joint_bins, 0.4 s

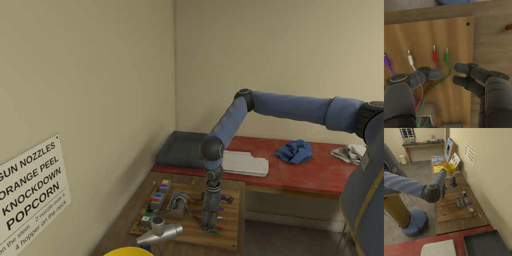R joints 88 34 -104 114 -77 -7 86, 646 -113 46, -1 0 -100, 10 100 0, 20, tips 0 -22 159, 15 20 160, -15 20 160. Torso joints 800. Base. Camera 512 789 842, 23 -91 -36, -97 -25 1

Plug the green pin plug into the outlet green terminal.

142 123 99 130 153 130 87 34 128 128 128 128 128 128 128 128 128 130 128 128 128
